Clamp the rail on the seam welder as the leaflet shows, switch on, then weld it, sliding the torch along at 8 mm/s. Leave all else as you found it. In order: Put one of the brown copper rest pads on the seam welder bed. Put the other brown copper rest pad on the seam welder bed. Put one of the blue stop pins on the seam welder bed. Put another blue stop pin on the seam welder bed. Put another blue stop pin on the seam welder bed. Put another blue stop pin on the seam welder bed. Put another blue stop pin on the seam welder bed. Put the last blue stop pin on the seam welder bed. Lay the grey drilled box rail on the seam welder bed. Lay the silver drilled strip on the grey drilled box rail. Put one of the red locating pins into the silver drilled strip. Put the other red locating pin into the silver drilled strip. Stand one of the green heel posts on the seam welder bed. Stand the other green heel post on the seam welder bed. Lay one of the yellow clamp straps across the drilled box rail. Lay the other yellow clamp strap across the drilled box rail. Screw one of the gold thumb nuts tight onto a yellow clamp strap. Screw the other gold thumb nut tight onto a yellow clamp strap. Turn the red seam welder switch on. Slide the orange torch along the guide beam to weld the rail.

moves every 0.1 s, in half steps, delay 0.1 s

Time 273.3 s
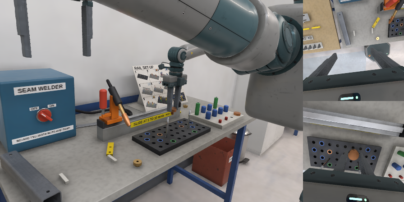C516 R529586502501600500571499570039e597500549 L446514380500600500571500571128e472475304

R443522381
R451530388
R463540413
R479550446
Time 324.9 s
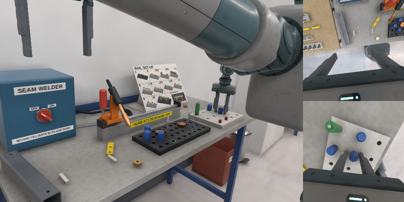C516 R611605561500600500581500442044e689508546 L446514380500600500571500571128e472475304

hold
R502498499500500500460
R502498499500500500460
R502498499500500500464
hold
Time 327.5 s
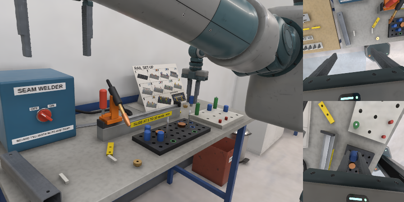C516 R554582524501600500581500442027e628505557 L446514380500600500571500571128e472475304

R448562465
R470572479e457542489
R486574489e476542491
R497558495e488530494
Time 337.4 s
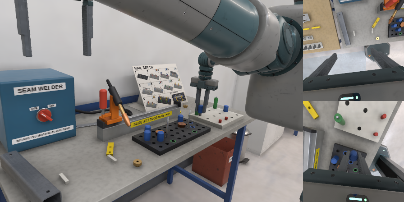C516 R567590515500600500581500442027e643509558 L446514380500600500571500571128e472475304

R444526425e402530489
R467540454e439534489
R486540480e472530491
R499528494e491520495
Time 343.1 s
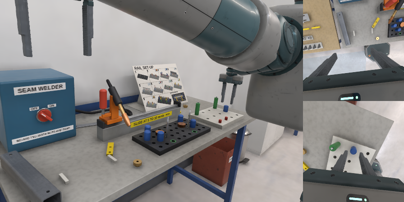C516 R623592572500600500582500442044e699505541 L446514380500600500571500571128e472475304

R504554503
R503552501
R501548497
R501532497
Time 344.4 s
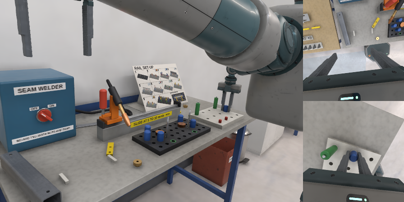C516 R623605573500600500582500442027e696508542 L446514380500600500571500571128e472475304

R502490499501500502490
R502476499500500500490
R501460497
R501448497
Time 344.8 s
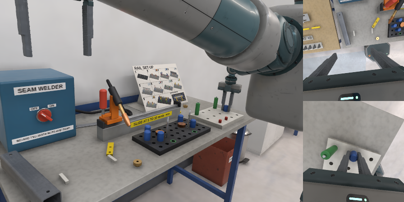C516 R623604573500600500582500442027e697507542 L446514381500600500571500571128e472475304

R491440491
R476438478
R451448457e479484517
R425466436e459490526
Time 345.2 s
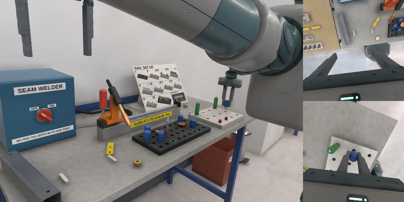C516 R621594571500600500582500442027e697505542 L446514380500600500571500571128e472475304

R406482418
R396492407500500500500
R393496405
R393496405
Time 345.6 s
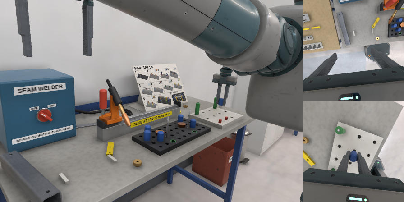C516 R606591559500600500581500442027e686505548 L446514380500600500571500571128e472475304

R391494406
R393494405e384506540
R393496405e378508536
R393496405e369504531
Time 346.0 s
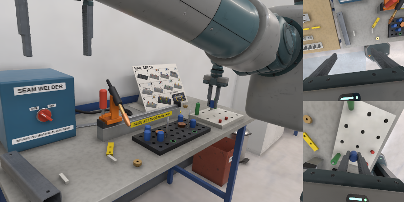C516 R590591545500600500581500442027e673507553 L446514380500600500571500571128e472475304

R393496405
R392496407
R398500411
R409510419
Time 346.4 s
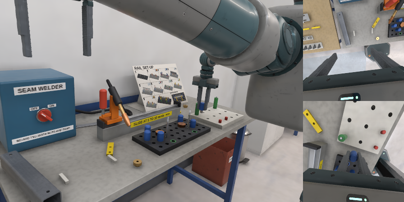C516 R572591530500600500581500442027e651508557 L446514380500600500571500571128e472475304

R430524436
R457540461
R482540480
hold
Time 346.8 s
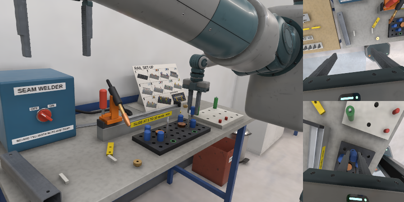C516 R559594518501600500581500442027e633512557 L446514380500600500571500571128e472475304

R502510499
hold
hold
hold
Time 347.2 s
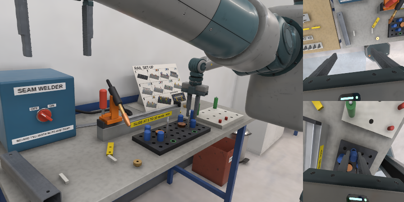C516 R558598518500600500581500442027e632515557 L446514380500600500571500571128e472475304

hold
hold
R504498500
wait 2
R504506500
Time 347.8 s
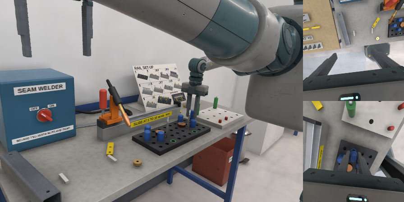C516 R558598518500600500581500442027e632515557 L446514380500600500571500571128e472475304

R505512502e500500500
R505518502
R503516501
R502518499
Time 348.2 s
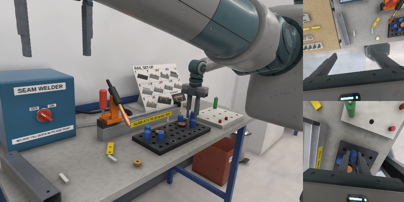C516 R558600518500600500581500442027e632515557 L446514380500600500571500571128e472475304

R502518499
R504522500
R503522501
hold
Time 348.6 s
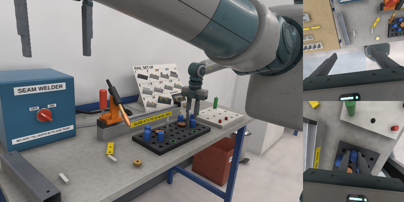C516 R558604518500600500582500442027e632517557 L446514380500600500571500571128e472475304

R504508498
hold
R504500498
hold
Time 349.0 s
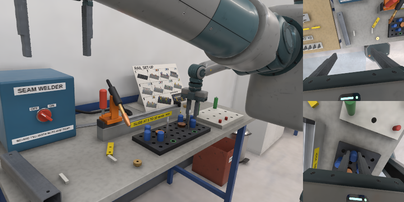C516 R558605518500600500581500442027e632518556 L446514380500600500571500571128e472475304

hold
R503502501500500500512 L496506502500500500460
R503498501 L487520502500498500460
R503480501 L475554503500498500460e486534507
R502458499 L464586504500496500481e481556507
R502442499 L458612504500496500500e482564504
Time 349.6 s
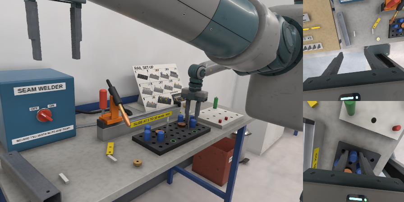C516 R558604518500600500581500442039e632517557 L443519381500600500570500571070e470480305

R504436500 L454622506501494502500
R520430508 L456622505
R539426517 L456622505501496502500
R564422527 L456622505501496502500e487536510
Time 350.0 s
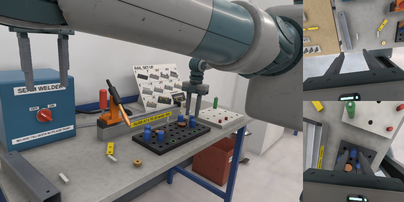C516 R559594518500600500581500442039e635511558 L435540382501600500568500573070e468488305

R581420535 L457622507501496502500e485530516
R591420539 L454624506501496502500e483534519
R594420540 L454624506501496502500e483522524
R591426539 L454624506501496502500
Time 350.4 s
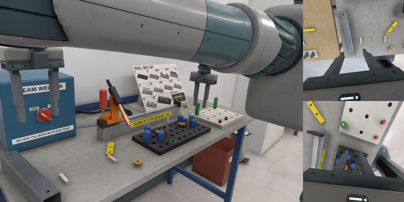C516 R572581524499600500581501442039e653503557 L428560383501600499567500575070e466493308

R583440536 L454624506502494504500
R560474525 L457622507
R534506515 L459616506502496504500e476526538
R515518504 L469598506e478524537
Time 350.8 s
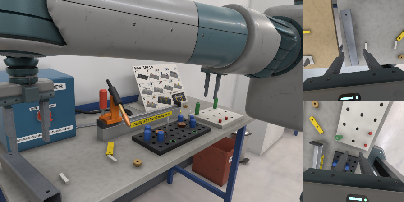C516 R584572530499600500582501442039e666500555 L420581384501600500564500576070e462495314

R504514500 L484578503
L495546503
hold
L502504499
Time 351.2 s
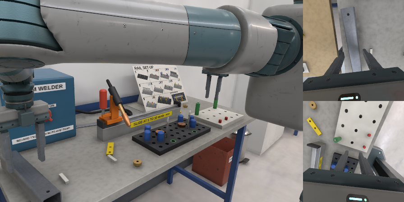C516 R585575530500600500582500442039e666501555 L417594384500600500564500577070e460498316

hold
hold
hold
hold
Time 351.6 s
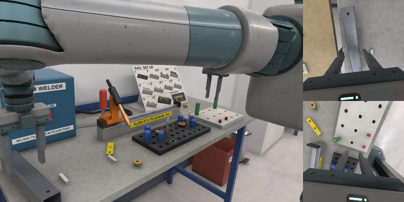C516 R585575530500600500581500442039e666501555 L417594384500600500564500577070e460498316

hold
L504494500
hold
L504494500
hold
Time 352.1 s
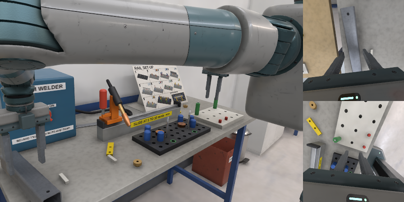C516 R585575530500600500581500442039e666501555 L417594384500600500564500577070e461498316

hold
hold
L503516501
L503534501500498500500
L503548501
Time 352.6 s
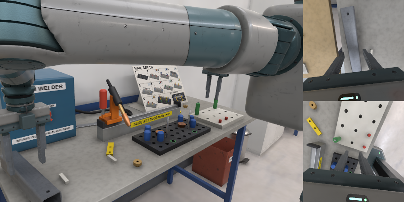C516 R585575530500600500581500442039e666501555 L417596384500600500564500577070e460499317

L503550501
L503548501
L502542499
L502528499
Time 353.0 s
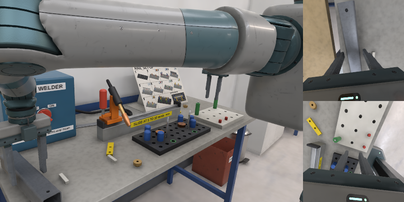C516 R585575530500600500581500442039e666501555 L417604385500600500563500577070e459500319

hold
hold
hold
hold
L504498498500500500460
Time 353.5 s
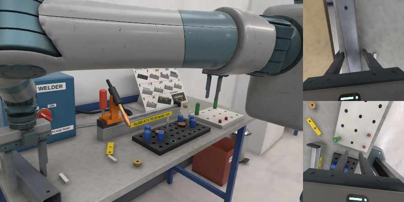C516 R585575530500600500581500442039e666501555 L417606385500600500563500577070e459501320

L504498498500500500460
L502498499500500500460
L502498499500500500490
L502490499500500500490
L502478499500500500490
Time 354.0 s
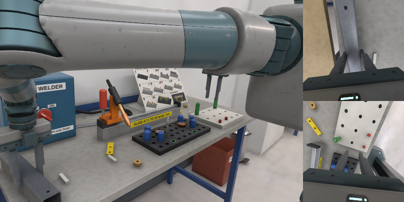C516 R585575530500600500581500442039e666501555 L417606385500600500563500577050e459501320

L502460499
L503438501
L502424504
L505416502
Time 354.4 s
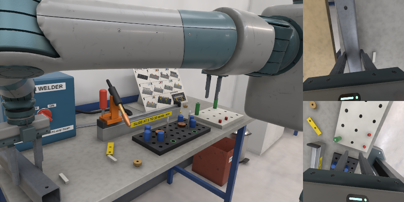C516 R585575530500600500582500442039e666501555 L417600384501600500563500577050e460500318

L503432501
L503454501
R503500501
hold
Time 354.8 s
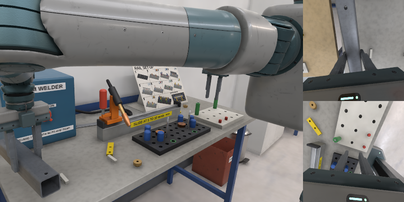C516 R585575530500600500581500442039e666501555 L417593384500600500563500577050e461499316

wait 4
L504488503
hold
L505488502
hold
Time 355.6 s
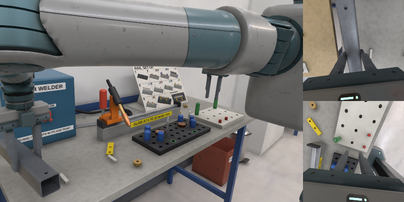C516 R585575530500600500581500442039e666501555 L417593384500600500563500577050e461499316

L504488500
hold
hold
L512460501
L525430501501504502500
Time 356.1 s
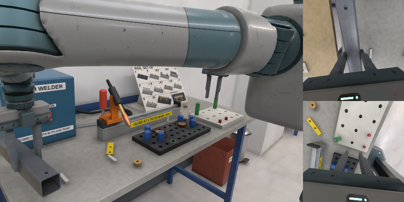C516 R585575530500600500581500442039e666501555 L417592384501600500563500577050e461499316

L555408503501512502500
L584406504501520502500
L610412503500526500500
L620416505500530500500
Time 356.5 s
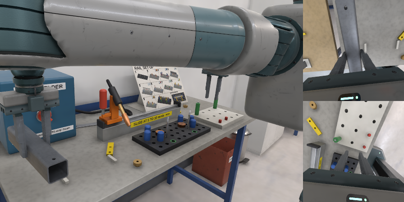C516 R585575530500600500581500442039e667501555 L426580385500600500569500573050e464498311

L624420505502530499500
L626422504502530499500
L626424509502530499500
L625426512500530500500
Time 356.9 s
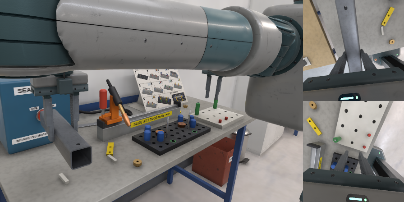C516 R585575530500600500581500442039e666501555 L445568386500600500580500560050e468498304

L618434526500530500500
L612444540500532500500e480468536
L604458561500536500500e462456565
L597468578500540500500e452444589
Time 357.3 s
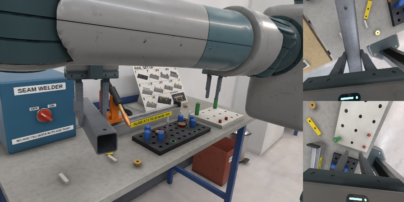C516 R585575530500600500581500442039e666501555 L466559392499600500590501543050e466494307

L590480597499542498500e441442614
L584490608499544498500e440440639
L582494616502544499500e446442656
L582498621502544499500e453446666
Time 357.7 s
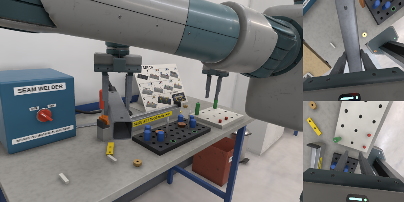C516 R585575530500600500581500442039e666501555 L478557406500600499597501523050e459487321

L580498622502544499500e462456673
L580498622502542499500e473462677
L578498622502542499500e484470676
L578498622502544499500e496472674
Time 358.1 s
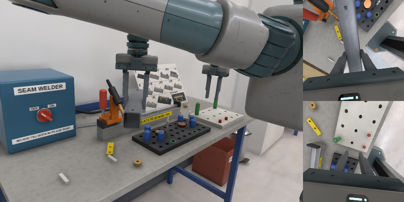C516 R585575530500600500582500442039e666501555 L492558428499600499600500495050e451478355

L578498622502544499500e506478672
L578498622502544499500e514486666
L578498622504542498500e526492662
L578500622504542498500e534496656
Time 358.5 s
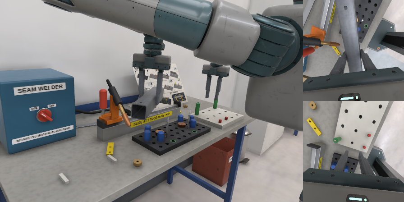C516 R585575530500600500581500442039e666501555 L502559446500600499596500473050e452475377

L578498622504542498500e542500650
L578498622502544499500e550504647
L577500621502544499500e554508638
L575504617502544499500e556514628
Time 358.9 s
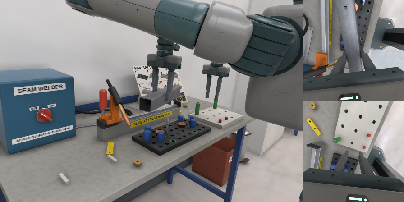C516 R585575530500600500581500442039e666501555 L516561469500600499585500448050e460475408

L568514605504542500500e556522613
L558528590504538500500e550530596
L542546566504526498500e536542571
L530562545e526552554
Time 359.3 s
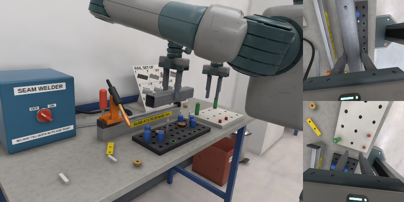C516 R585575531500600500581500442039e666501555 L525564483499600499573500431050e467478422

L517578527e516558539
L510588513e513562532
L504584505e508560523
L504572498e504550514
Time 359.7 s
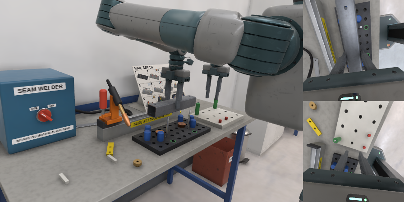C516 R585575530500600500582500442039e666501555 L528578488500600500570500429050e470486430

L501544497e504534509
Le502518504
hold
hold
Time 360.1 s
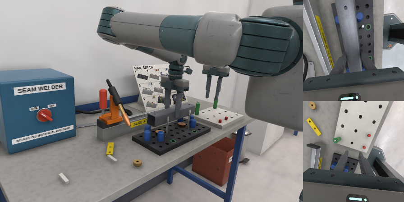C516 R585575530500600500582500442039e666501555 L528587489500600500570500429050e471493432

hold
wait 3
L499492494
L498492492
hold
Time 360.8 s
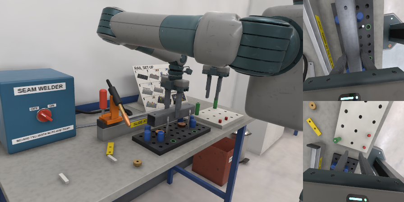C516 R585575530500600500581500442039e666501555 L528587488500600500570500429050e471493432

hold
hold
L501500497
L501510497
L501516497
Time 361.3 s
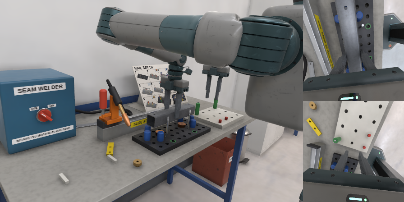C516 R585575530500600500582500442039e666501555 L528587488500600500570500429050e470494431

L499514498
L499510498
L501508497
L503512496
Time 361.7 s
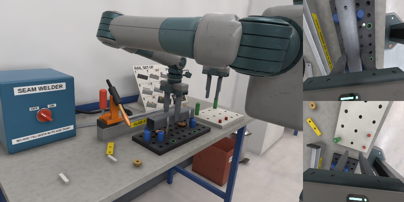C516 R585575530500600500581500442039e666501555 L528592488500600500570500429050e470497432

L503516496
L501518497e505518506
L500518496e505516506
L500510496e504512505
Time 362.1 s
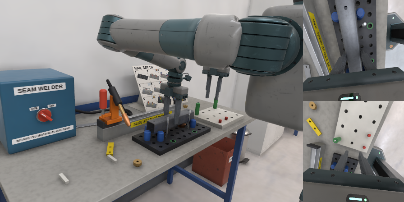C516 R585575530500600500582500442039e666501555 L528595488500600500570500429050e471499432

L500502496e500508500
Le501502502
hold
hold
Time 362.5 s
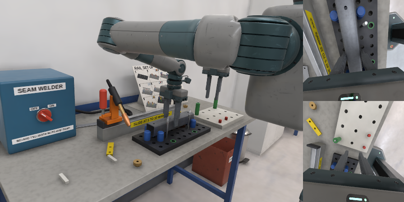C516 R585575530500600500581500442039e666501555 L528598488500600500570500429050e471501432

L501500497500500500516
hold
hold
hold
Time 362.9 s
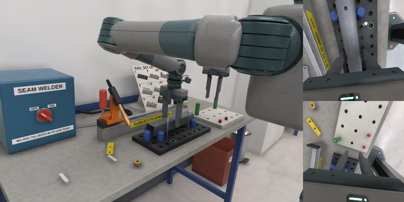C516 R585575530500600500581500442039e666501555 L528598488500600500570500429066e471501432

L498496496
Re499502503 L499476498e500480500
L499454498
L496434500
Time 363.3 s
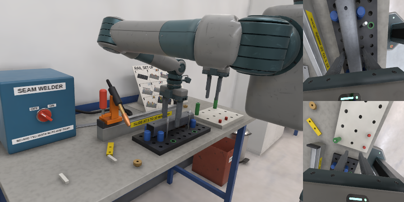C516 R585575530500600500582500442039e666501555 L528595488500600500570500429066e471498432

L486428502502500499500
L453432513505498496500
L420440527506498495500
L391454536509498491500e460488439
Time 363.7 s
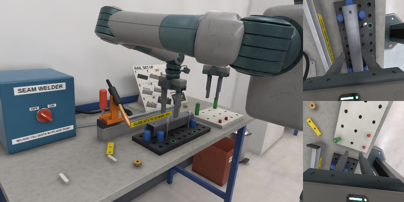C516 R586575530500600500581500442039e666501555 L524585490501600501571500429066e469493430

L378462542513500490500e458500434
L373468545515502489500e460508435
L371466546516504486500e465518439
L371464546517508485500e471522447
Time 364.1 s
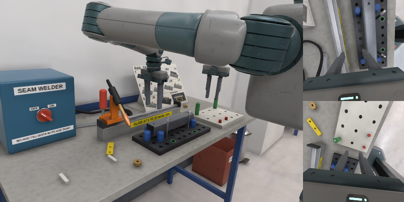C516 R585575530500600500581500442039e666501555 L504579497507599508571501429066e462492419

L373460545518510482500e476520454
L376454546519510484500
L376452547519508484500
L378452551516506488500
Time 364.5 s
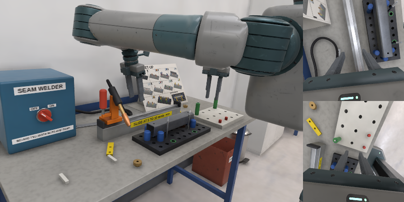C516 R585575530500600500581500442039e666501555 L483572505518597516567500425066e458495411

L381454557514502491500
L387462565509492500500e527502556
L395474572504480509500e539492579
Re496494500 L411496573498470519500
